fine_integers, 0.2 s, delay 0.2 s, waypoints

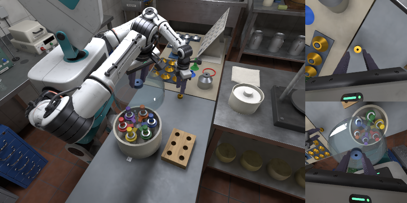R 331 -19 1196, -25 23 -94, -65 -76 -1, 42. L 492 259 926, -1 1 -100, 52 -86 -1, 49. Base. Camera 537 -521 1654, -19 65 -73, 97 23 -4
33119,-1896,119557,-27920,10287,4824,4159,49227,25872,92598,-30173,-8414,196,4854,0,0,0

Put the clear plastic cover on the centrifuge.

32881,-8648,116246,-29053,7892,5127,3022,49606,25191,91375,-30233,-8399,97,4854,2,5,3
